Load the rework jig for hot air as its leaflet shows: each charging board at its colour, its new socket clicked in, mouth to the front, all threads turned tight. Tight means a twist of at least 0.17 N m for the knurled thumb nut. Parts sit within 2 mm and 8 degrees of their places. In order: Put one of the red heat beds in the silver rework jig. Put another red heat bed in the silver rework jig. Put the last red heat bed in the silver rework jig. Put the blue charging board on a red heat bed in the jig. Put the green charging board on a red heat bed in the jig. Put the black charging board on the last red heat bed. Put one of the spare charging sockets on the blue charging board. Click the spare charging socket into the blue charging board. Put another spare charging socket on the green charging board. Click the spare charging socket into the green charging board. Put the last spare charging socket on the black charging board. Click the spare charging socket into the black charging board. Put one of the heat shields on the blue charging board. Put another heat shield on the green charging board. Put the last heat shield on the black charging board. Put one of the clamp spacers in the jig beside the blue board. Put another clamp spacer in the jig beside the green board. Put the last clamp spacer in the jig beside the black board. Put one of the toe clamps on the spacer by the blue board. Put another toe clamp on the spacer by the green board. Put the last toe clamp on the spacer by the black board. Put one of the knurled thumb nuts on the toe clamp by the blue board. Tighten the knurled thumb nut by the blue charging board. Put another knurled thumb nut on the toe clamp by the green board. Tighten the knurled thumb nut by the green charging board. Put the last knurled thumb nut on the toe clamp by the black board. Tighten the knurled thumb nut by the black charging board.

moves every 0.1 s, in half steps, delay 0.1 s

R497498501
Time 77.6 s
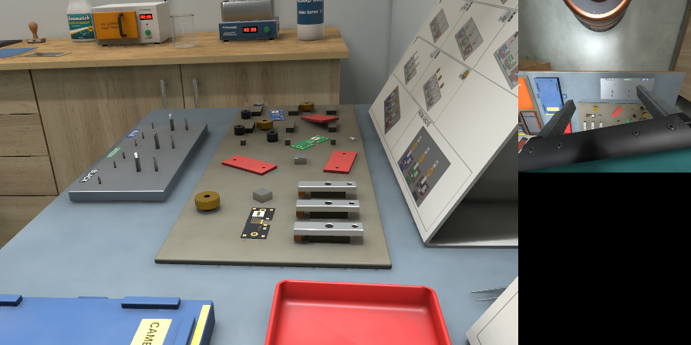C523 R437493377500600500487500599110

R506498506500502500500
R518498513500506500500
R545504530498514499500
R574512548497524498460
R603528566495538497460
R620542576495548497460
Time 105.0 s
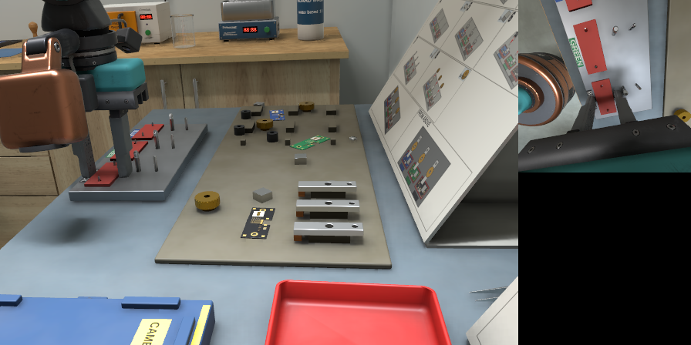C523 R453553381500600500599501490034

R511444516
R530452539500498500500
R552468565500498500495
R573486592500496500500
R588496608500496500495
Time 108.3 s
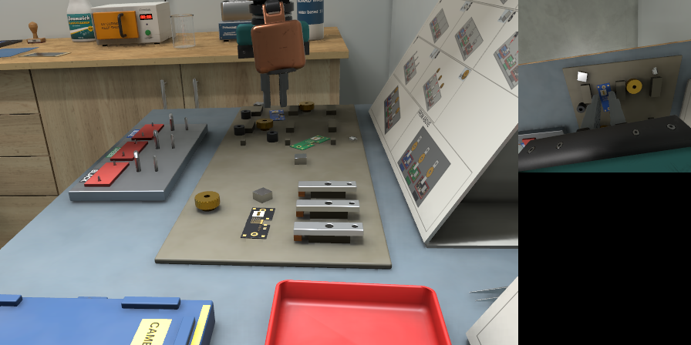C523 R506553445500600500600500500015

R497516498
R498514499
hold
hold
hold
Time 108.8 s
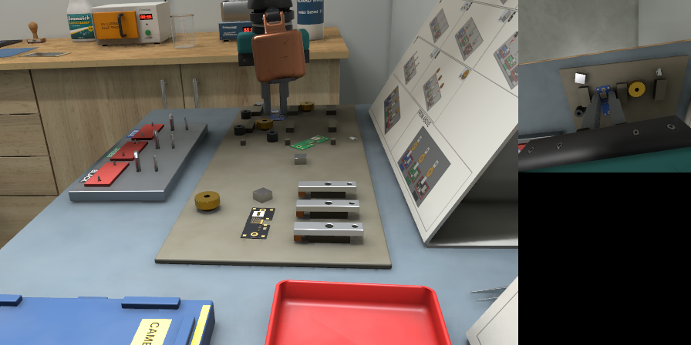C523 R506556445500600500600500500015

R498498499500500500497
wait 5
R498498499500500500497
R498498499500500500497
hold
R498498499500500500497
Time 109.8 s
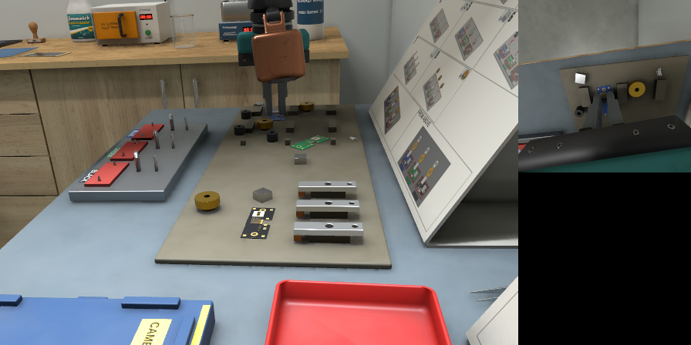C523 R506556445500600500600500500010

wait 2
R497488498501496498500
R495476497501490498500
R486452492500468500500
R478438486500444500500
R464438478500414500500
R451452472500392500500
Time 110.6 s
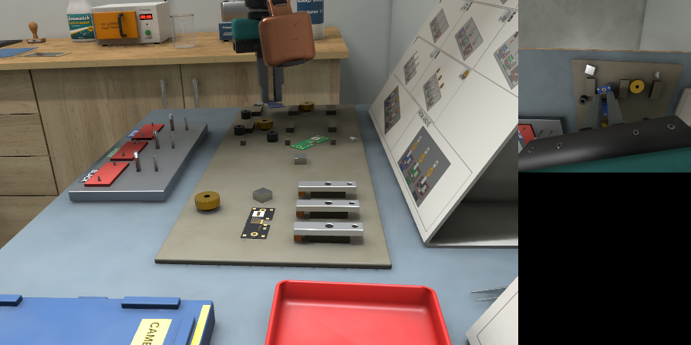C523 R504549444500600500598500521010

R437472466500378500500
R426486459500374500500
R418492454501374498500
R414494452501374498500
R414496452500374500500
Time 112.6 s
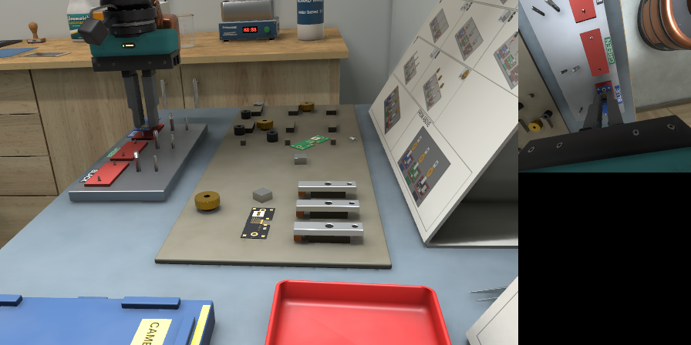C523 R458550419501600500401501511010

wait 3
R498498499500498500500
hold
R498502499
R498508499500498500500
R498512499
R498510499
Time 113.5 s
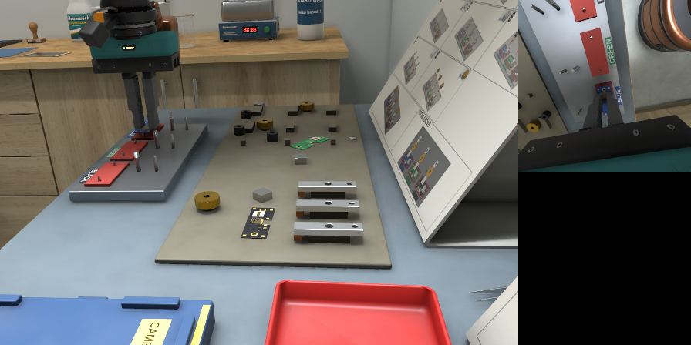C523 R458551419500600500400500510010

R497506501
hold
hold
R498498499
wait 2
R498498499500500500505
hold
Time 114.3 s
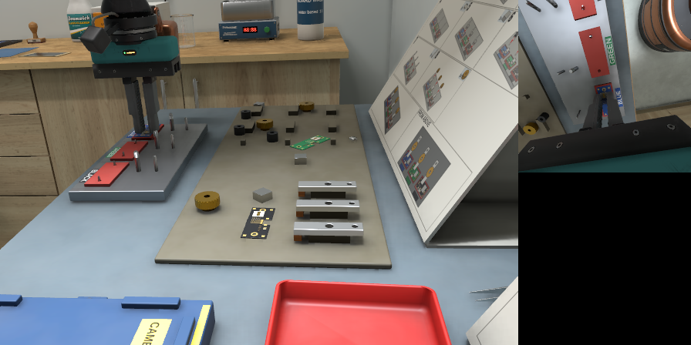C523 R458553419500600500400500509010

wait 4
R498488499
R501474498
R517458496500506500500
R536450491500514500500
R574460487500526500500
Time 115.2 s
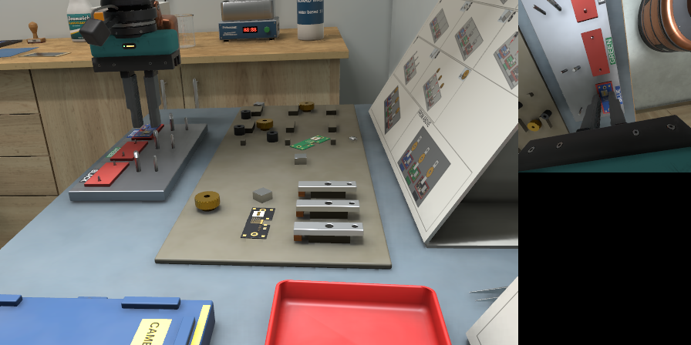C523 R458550419500600500400500510015

R604474480500536500500
R631490475500544500500
R644496471500550500500
R649498472500554500500
R650500470500554500500
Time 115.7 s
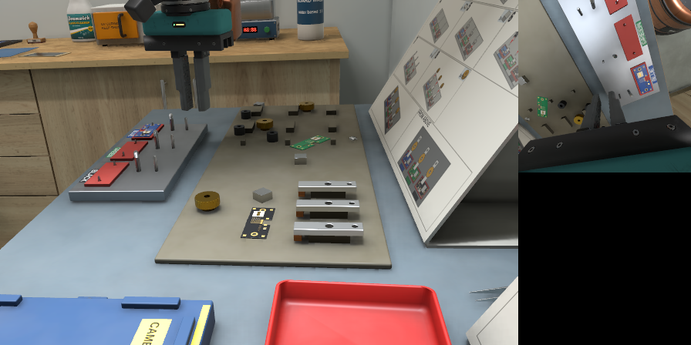C523 R480544415500600500406500535015

R647508471498554499500
R639516473498550499500
R615530477499540497500
R585538484499528497500
R548536490499516497500
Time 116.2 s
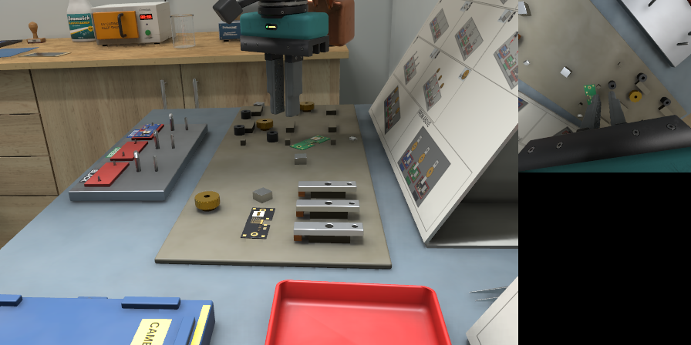C523 R510547409499600500426499567015

R522526495
R506514499
hold
R499498502500500500500
hold
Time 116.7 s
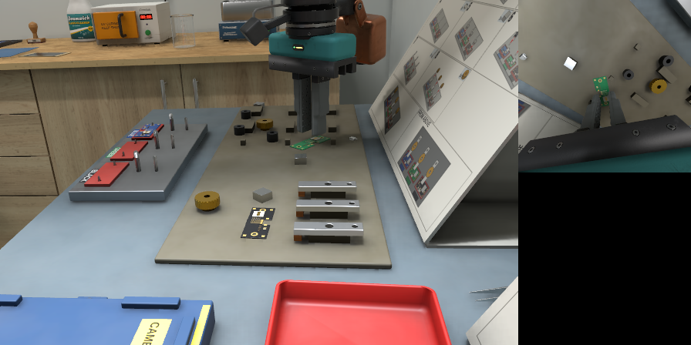C523 R517553408500600500431500572015

hold
R498498499
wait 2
R497500501
R497504501
R497510501
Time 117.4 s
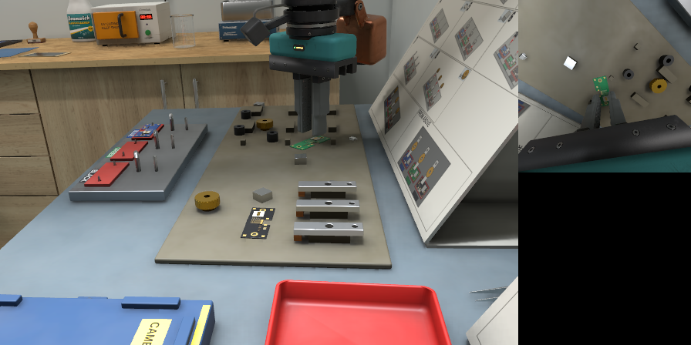C523 R517553408500600500431500572015

R498514499
R498514499
R498510499
hold
hold
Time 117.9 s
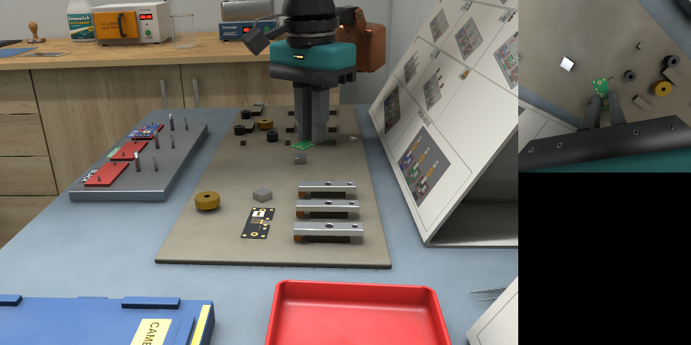C523 R517556408500600500431500572015

hold
R497500501500500500497
hold
R497500501500500500497
R498500499500500500497
hold
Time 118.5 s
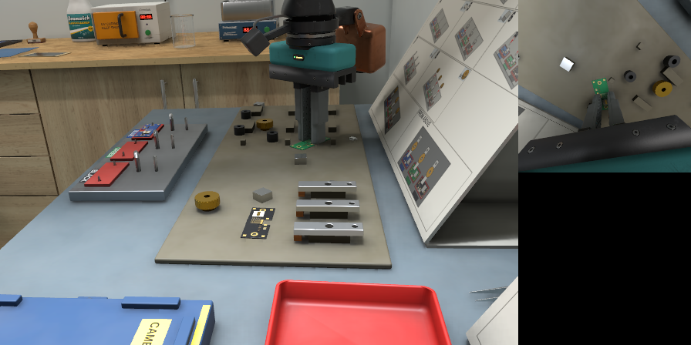C523 R517556408500600500431500572013

R498500499500500500497
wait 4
R498490499
R497476501500504500500
R489452498500514500500
R478436498500530500500
R456438494501558498500
R437452492500586500500
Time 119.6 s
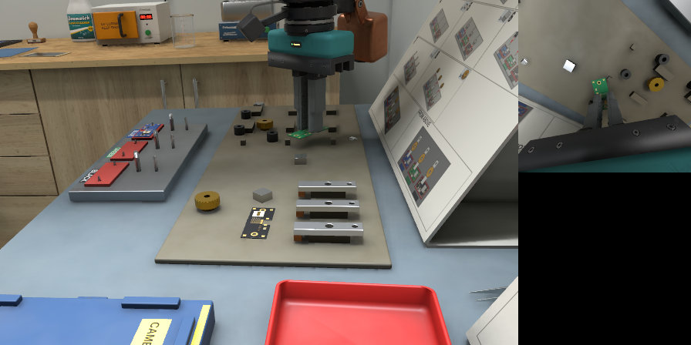C523 R516550408500600500436500577010

R411472488500610500500
R390486484500622500500
R374494484500628500500
R369496483500628500500
R368496485500628500500
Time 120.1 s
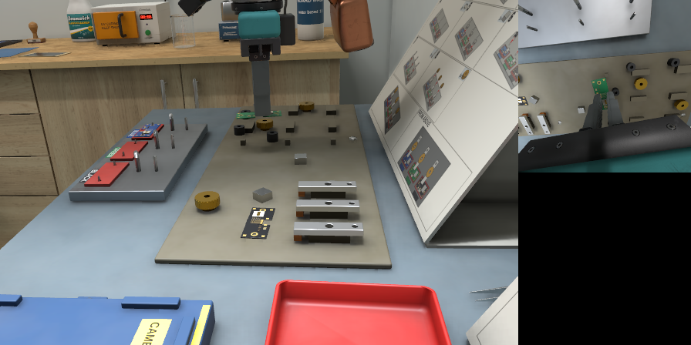C523 R497544405500600500507499600010

R369498483499628502500
R369496483499630502500
R374498484499628502500
R387500485500624500500
R404508488499616502500
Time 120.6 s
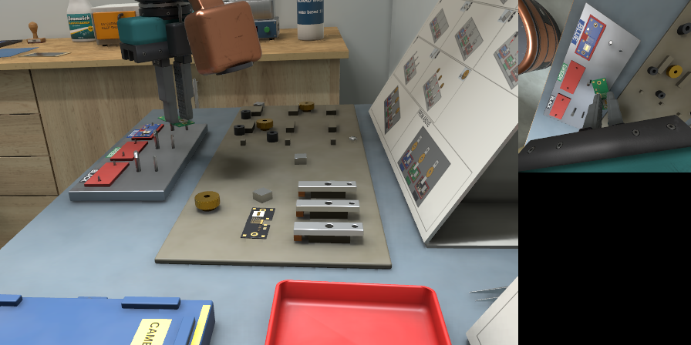C523 R470544402501600500585499552010

R433518491501592503500
R456528494501564503500
R479530496500532500500
R489524498
R496512500500502500500
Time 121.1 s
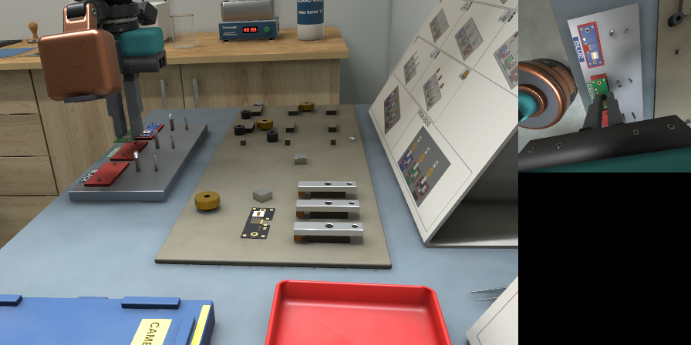C523 R456548400500600501600500492010

hold
hold
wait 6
R499498502
hold
hold
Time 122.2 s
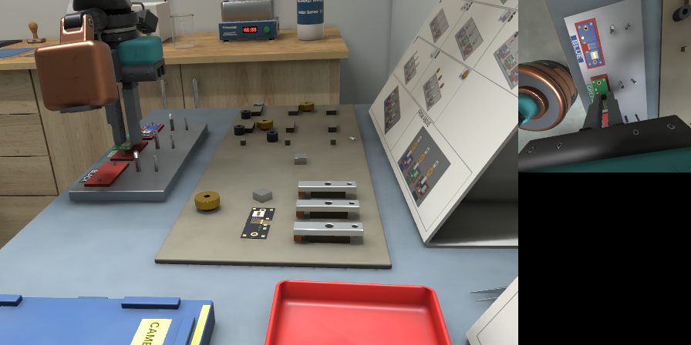C523 R456550400500600501600500491010

hold
R498498499500502500500
R498500499
R498504499
R498510499
R498512499
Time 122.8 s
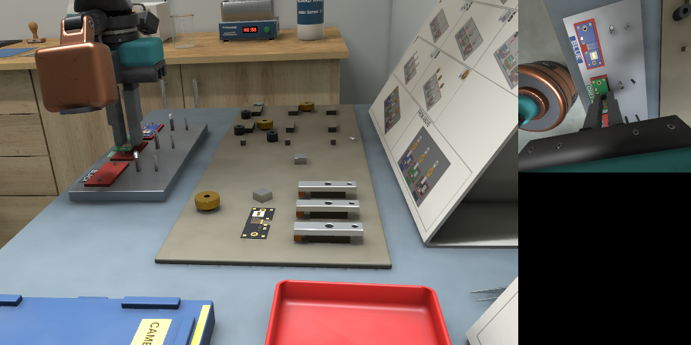C523 R456551400500600501599500490010

R498510499
hold
hold
R499500502
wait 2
R498500499500502500505
hold
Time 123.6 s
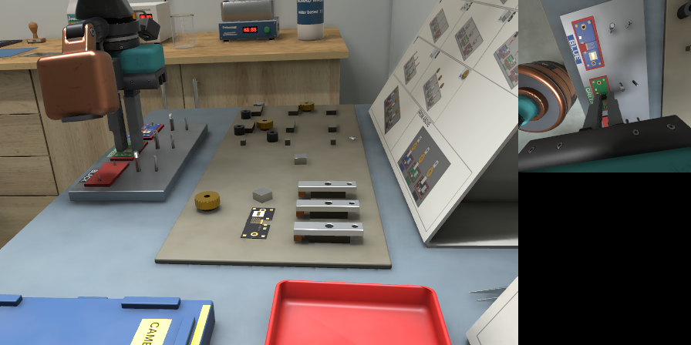C523 R456553400500600501599500490010

hold
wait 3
R500488500
R503476495
R517460480
R532450459
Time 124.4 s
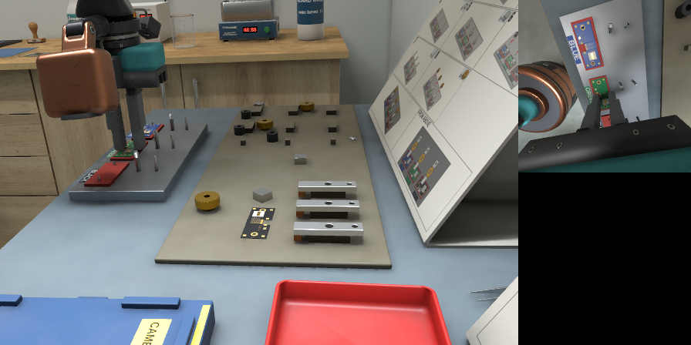C523 R456552400500600500599500489015

R558460432500502500500
R579474410500504500500
R594490393
R600496388498506499500
R599496385498506499500
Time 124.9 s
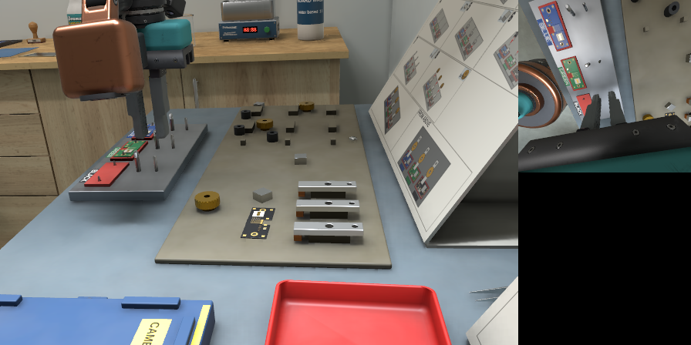C523 R469545386500600501599500487015

R599498385498506499500
R598506386
R593518395498504499500
R577530413498504499500
R556538436
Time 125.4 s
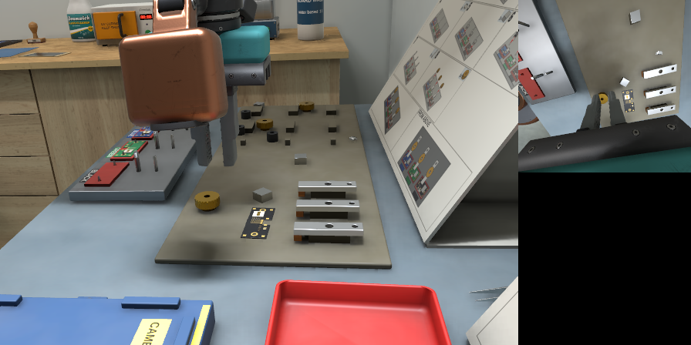C523 R490546362500600501599501484015

R532534463
R512526484
R502514497
hold
R499500502
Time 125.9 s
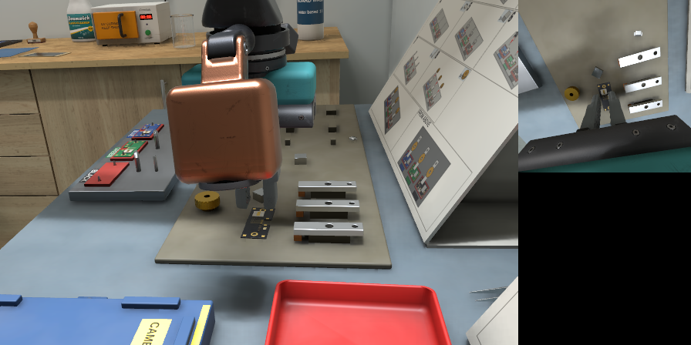C523 R498553353500600500599500483015

hold
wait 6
R498496503
hold
hold
hold
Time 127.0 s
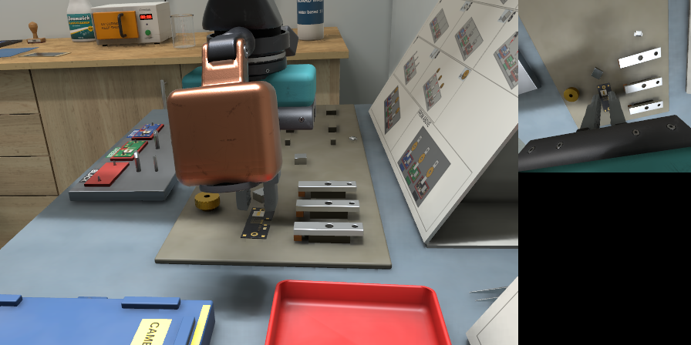C523 R498553353500600500599500483015

R497500501
R497504501500502500500
R497510501
R499514502
R499514502
R499510502
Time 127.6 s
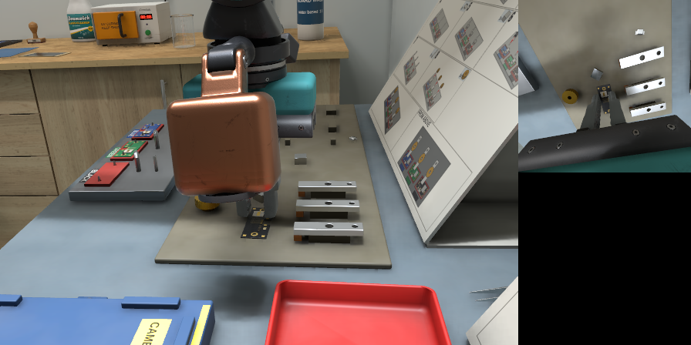C523 R498555353500600500598500482015

hold
hold
hold
R497500501500500500497
hold
R497500501500500500497
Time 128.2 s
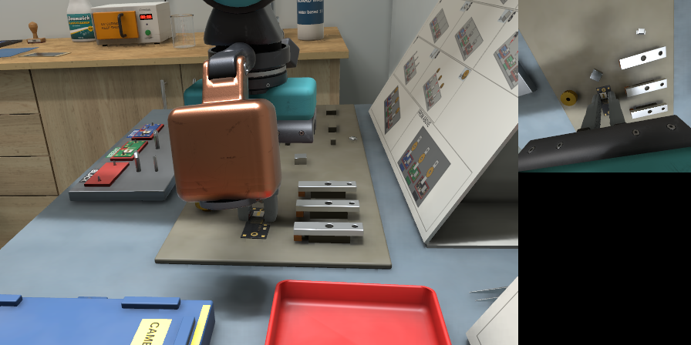C523 R498556353500600500598500482013

hold
R497500501500500500497
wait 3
R497490501
R496476502500498500500
R493454503500488500500
R489436507500472500500
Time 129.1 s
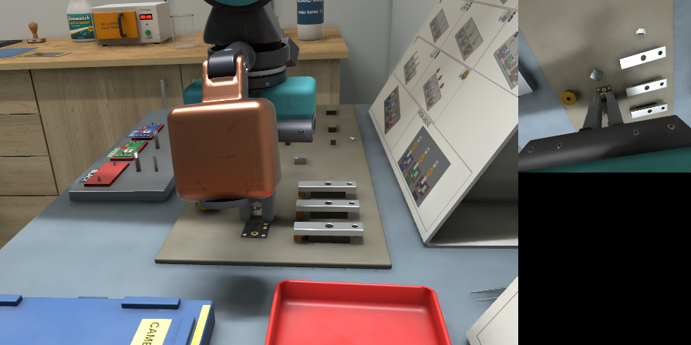C523 R498555353500600500598500482010

R481440512500442500500
R470454519500412500500
R458472526500390500500
R445484532501378498500
R436492538501374498500
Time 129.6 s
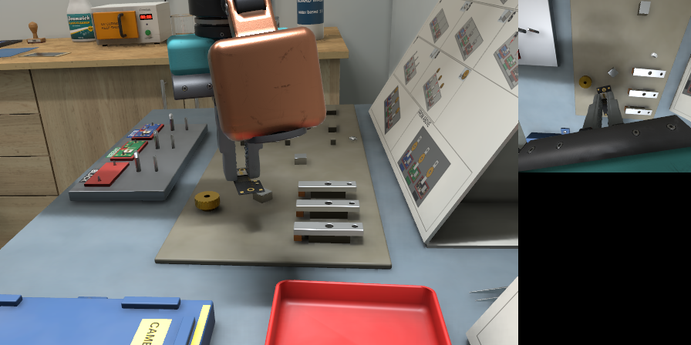C523 R493545356500600500596500527010

R429496543501372498500
R425496545498372499500
R423496544498372499500
R423496544500372500500
R423498544500372500500
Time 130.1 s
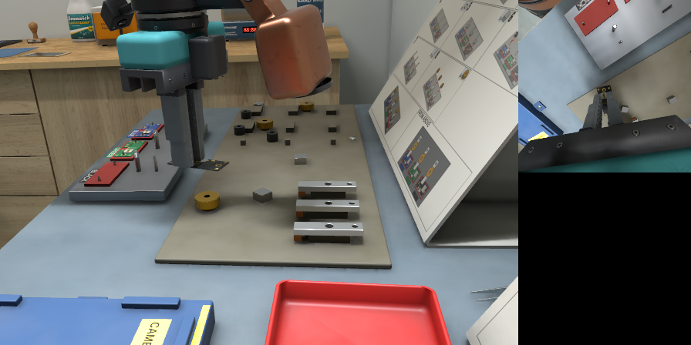C523 R479544364500600500535500594010

R424498543502372501500
R424496543500372500500
R427496542502374501500
R431498540500374500500
R441502534502376501500
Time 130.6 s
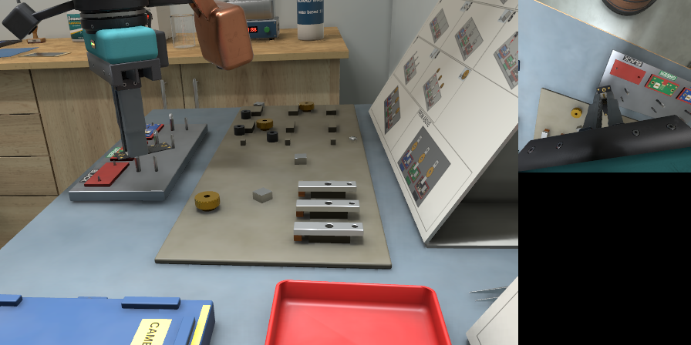C523 R464544373500600500445501583010

R453508527500382500500
R467518520502402501500
R477528514502428501500
R486530508502460501500
R493524503
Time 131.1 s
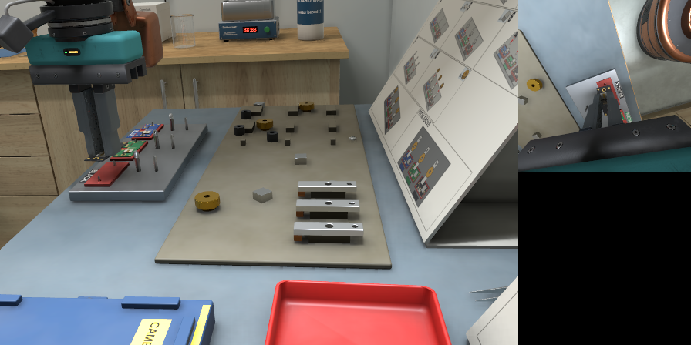C523 R454547379500600500402500518010

R497512501500496500500
hold
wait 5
R498498499
R498500499500498500500
R499504497
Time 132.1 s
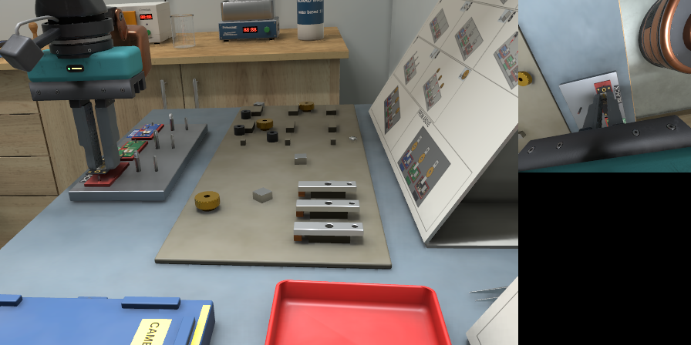C523 R454550379500600500401500511010

R498508499
R498510499
R497510501
hold
hold
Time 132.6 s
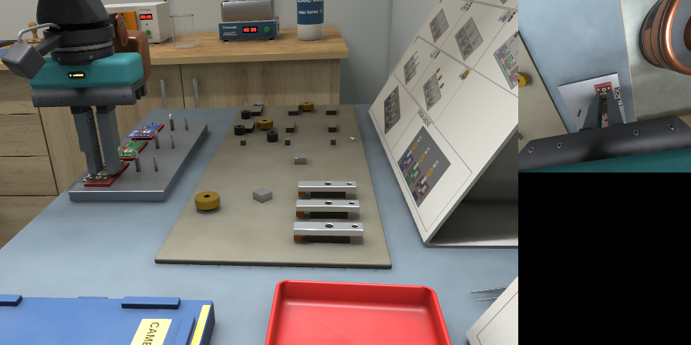C523 R454552379500600500401500510010

hold
R497500501500500500505
hold
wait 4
R498488499
R499476502500502500500
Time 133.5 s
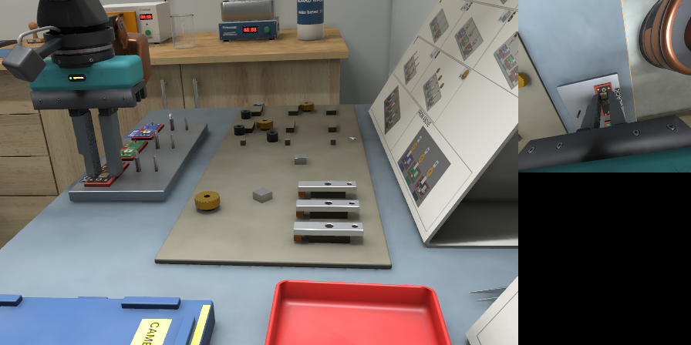C523 R454553379500600500401500510015

R506460509500510500500
R518452520500524500500
R540460541500550500500
R564472563500576500500
R585488583500596500500
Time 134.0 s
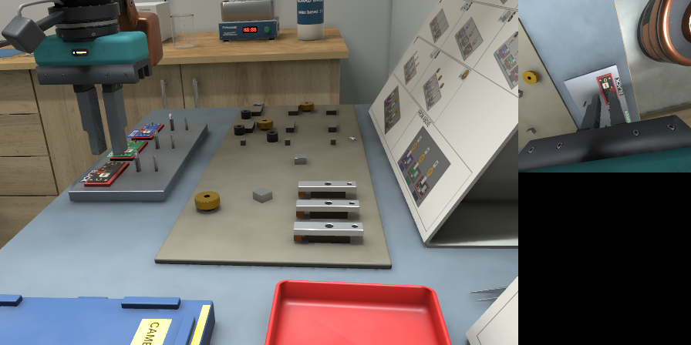C523 R456546382500600500402500522015

R598496596500606500500
R601498602500610500500
R604498606501610498500
R604496606501610498500
R605496604501612498500
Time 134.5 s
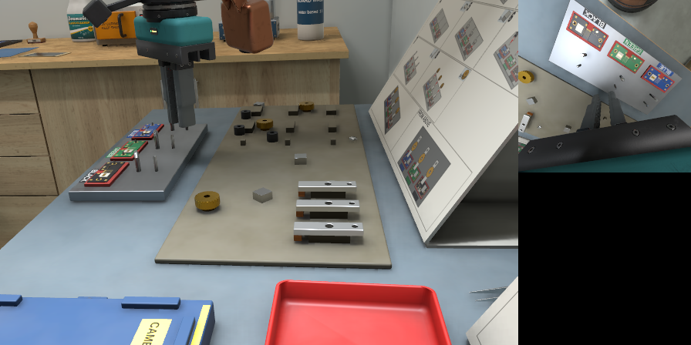C523 R476545401499600500444500583015

R606498603500612500500
R605498604500612500500
R605500604500612500500
R605498604499612497500
R606498603499612497500
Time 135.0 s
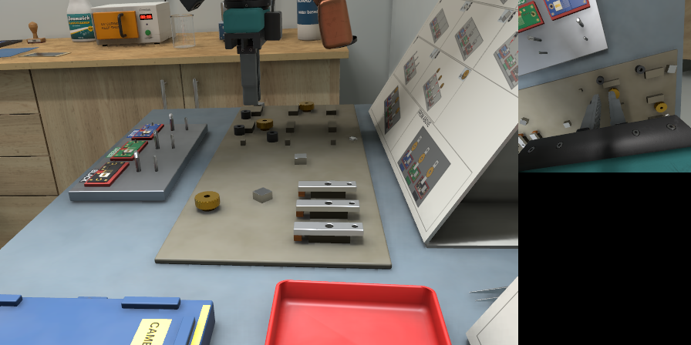C523 R499544423499600500523500597015

R606500603501610498500
R602508601500610500500
R595520594500606500500
R578532576500590500500
R557540556501568498500
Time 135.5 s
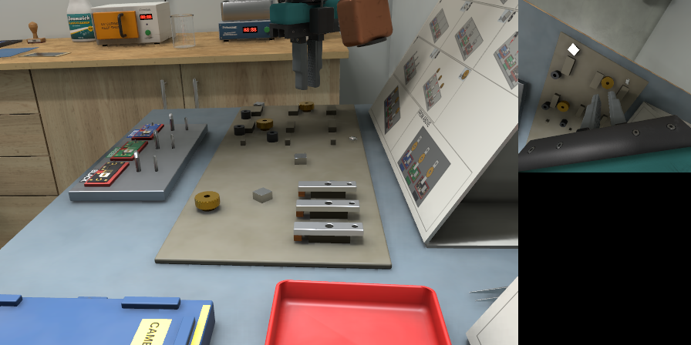C523 R521546445500600500587500550015

R532534532501540498500
R513524513
R502512504500506500500
hold
hold
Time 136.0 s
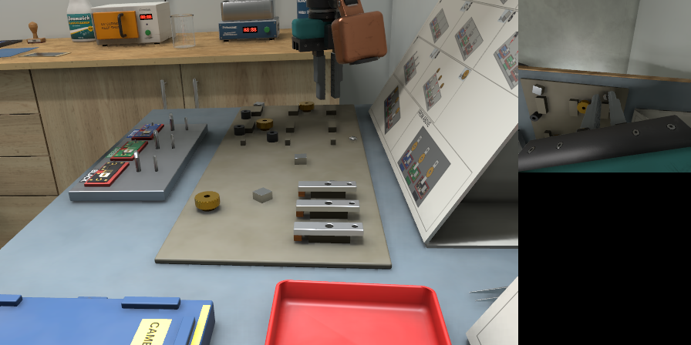C523 R529552453500600500598500521015

hold
R498496496
hold
hold
hold
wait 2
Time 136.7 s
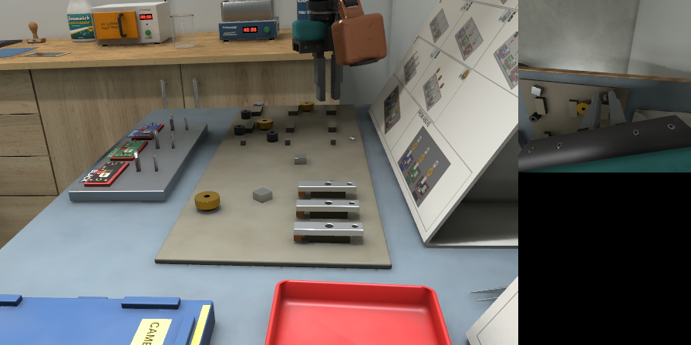C523 R529553453500600500598500520015

hold
R499496494
hold
hold
hold
R498498499
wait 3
R498498499
R498506499
R498512499
